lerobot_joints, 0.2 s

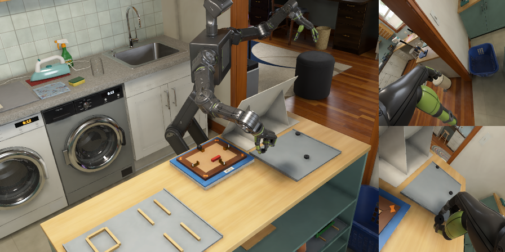R joints 48 68 -22 45 97 -96 -85, 426 -593 125, 0 0 -100, 56 83 0, 10, tips 16 28 124, 16 62 126, 7 45 63, -10 42 56, -22 41 51. L joints 75 57 -36 101 66 -101 29, 508 338 331, 0 0 -100, -100 0 0, 96, tips 15 12 123, 21 -106 124, 4 -106 125, -13 -107 122, -28 -104 102. Torso joints 464. Base. Camera 629 -1969 1061, -32 80 -50, 94 34 -6
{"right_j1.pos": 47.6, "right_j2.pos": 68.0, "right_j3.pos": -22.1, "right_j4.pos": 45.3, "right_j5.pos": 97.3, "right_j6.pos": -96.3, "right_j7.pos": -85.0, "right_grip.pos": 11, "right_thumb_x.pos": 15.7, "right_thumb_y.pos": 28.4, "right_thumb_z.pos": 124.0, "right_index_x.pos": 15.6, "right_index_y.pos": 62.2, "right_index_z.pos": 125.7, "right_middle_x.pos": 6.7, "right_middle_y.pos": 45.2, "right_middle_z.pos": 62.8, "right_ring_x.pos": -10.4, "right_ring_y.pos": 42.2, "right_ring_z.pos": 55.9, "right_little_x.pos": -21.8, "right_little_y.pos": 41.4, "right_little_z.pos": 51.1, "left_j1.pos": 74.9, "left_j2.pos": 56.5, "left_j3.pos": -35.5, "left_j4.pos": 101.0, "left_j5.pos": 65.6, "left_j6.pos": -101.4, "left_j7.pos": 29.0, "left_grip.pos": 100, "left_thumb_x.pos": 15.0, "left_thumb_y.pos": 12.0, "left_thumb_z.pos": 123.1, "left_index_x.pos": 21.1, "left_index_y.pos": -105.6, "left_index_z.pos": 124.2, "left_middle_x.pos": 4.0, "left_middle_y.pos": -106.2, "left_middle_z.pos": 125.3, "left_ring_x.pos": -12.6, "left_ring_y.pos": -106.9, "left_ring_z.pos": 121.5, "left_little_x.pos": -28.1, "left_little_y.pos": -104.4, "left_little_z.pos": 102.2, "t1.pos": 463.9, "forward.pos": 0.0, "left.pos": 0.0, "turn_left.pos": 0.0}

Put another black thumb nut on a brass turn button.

{"right_j1.pos": 49.9, "right_j2.pos": 68.8, "right_j3.pos": -23.9, "right_j4.pos": 40.7, "right_j5.pos": 96.4, "right_j6.pos": -107.2, "right_j7.pos": -101.5, "right_grip.pos": 0, "right_thumb_x.pos": 16.0, "right_thumb_y.pos": 40.5, "right_thumb_z.pos": 120.7, "right_index_x.pos": 17.2, "right_index_y.pos": 50.6, "right_index_z.pos": 122.6, "right_middle_x.pos": 6.6, "right_middle_y.pos": 44.5, "right_middle_z.pos": 62.7, "right_ring_x.pos": -10.6, "right_ring_y.pos": 42.5, "right_ring_z.pos": 55.6, "right_little_x.pos": -21.2, "right_little_y.pos": 40.8, "right_little_z.pos": 51.2, "left_j1.pos": 74.9, "left_j2.pos": 56.5, "left_j3.pos": -35.5, "left_j4.pos": 101.0, "left_j5.pos": 65.6, "left_j6.pos": -101.4, "left_j7.pos": 29.0, "left_grip.pos": 100, "left_thumb_x.pos": 15.0, "left_thumb_y.pos": 12.0, "left_thumb_z.pos": 123.1, "left_index_x.pos": 21.1, "left_index_y.pos": -105.6, "left_index_z.pos": 124.2, "left_middle_x.pos": 3.9, "left_middle_y.pos": -106.2, "left_middle_z.pos": 125.3, "left_ring_x.pos": -12.6, "left_ring_y.pos": -106.9, "left_ring_z.pos": 121.5, "left_little_x.pos": -28.2, "left_little_y.pos": -104.4, "left_little_z.pos": 102.2, "t1.pos": 463.9, "forward.pos": -0.1, "left.pos": -0.1, "turn_left.pos": 0.0}
